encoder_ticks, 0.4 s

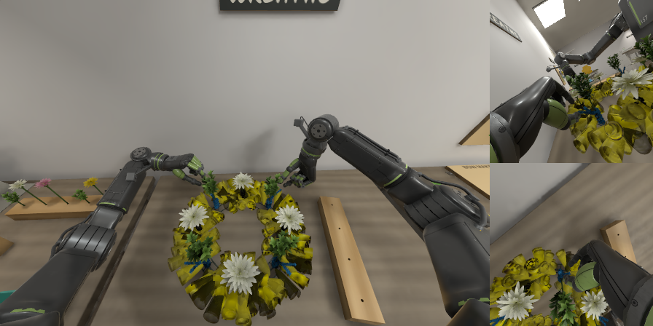R joints 71 38 -62 90 85 -101 121, 494 -137 114, -23 71 -67, 19 -64 -74, 9, tips 14 30 125, 15 65 125, 7 44 70, -10 42 61, -22 40 55. L joints 48 29 -24 58 123 -98 -75, 500 154 119, -21 -71 -67, 1 68 -73, 10, tips 15 -29 124, 15 -64 125, 7 -43 74, -10 -40 64, -21 -39 59. Torso joints 407. Base. Camera 110 0 543, 75 0 -66, 0 -100 0
2857,2484,1347,3074,3010,899,3428,9,14,30,125,15,65,125,7,44,70,-10,42,61,-22,40,55,2590,2374,1771,2705,3443,933,1198,10,15,-29,124,15,-64,125,7,-43,74,-10,-40,64,-21,-39,59,407,0,0,2048

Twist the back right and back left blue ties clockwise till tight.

2720,2624,1429,3240,2932,1220,3002,10,15,29,125,15,65,125,6,43,73,-10,42,63,-21,39,59,2460,2533,1748,3025,3342,1305,1773,10,15,-29,124,15,-64,125,7,-43,74,-10,-40,66,-21,-39,59,407,0,0,2048
